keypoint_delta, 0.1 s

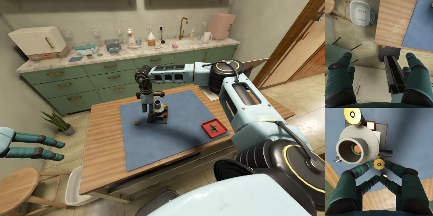R -78 463 422, 0 100 0, 3 0 -100, 18, tips 19 -16 130, 19 18 131, -19 6 127, -19 -5 127. L -329 282 81, 0 100 0, 88 0 47, 112, tips 19 66 131, 19 -66 131, -19 -66 131, -19 66 131. Base. Head -28 47. Camera 578, 0 73 69, 100 0 0

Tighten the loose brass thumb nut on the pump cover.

R500500497497499487502499515t500501500i500498499m500500500r500500500 L500500500 B500500500 E501500
